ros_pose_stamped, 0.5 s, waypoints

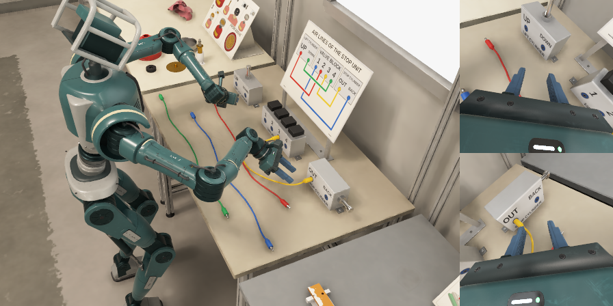R 582 -367 111, 62 -48 -62, -61 -79 0, 45. L 562 135 111, 56 56 -61, 71 -71 0, 45. Base. Camera -78 -1340 1258, 30 68 -67, 92 -39 1
right_pose: {position: {x: 0.5818, y: -0.3671, z: 0.1108}, orientation: {x: 0.852, y: -0.291, z: 0.413, w: 0.139}}
right_gripper: {position: 0.0449}
left_pose: {position: {x: 0.5624, y: 0.1346, z: 0.1106}, orientation: {x: -0.830, y: -0.344, z: -0.407, w: 0.166}}
left_gripper: {position: 0.0451}
base: {forward: 0.0000, left: 0.0000, turn_left: 0.000}

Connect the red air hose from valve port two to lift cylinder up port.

right_pose: {position: {x: 0.5444, y: -0.3836, z: 0.0756}, orientation: {x: 0.747, y: -0.504, z: 0.359, w: 0.243}}
left_pose: {position: {x: 0.5395, y: 0.3026, z: 0.0827}, orientation: {x: -0.693, y: -0.574, z: -0.338, w: 0.277}}
